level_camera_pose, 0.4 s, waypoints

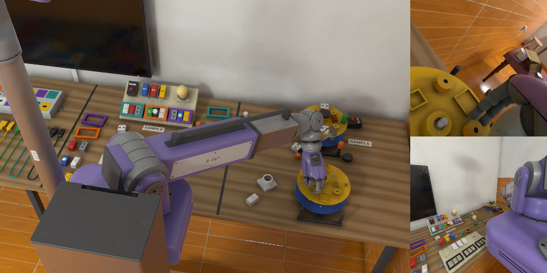R 366 1212 937, 0 100 1, 15 1 -99, 30, tips 14 25 122, 24 70 123, 6 71 123, -8 29 73, -18 31 65. Base. Camera 1312, 0 72 69, 100 0 0
R591803484500600501515501401030t500500500i500500500m500500500r500500500l500500500 B500500500

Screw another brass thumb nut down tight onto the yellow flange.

R591803484499600501592501462030i500501500r499502504l500501506
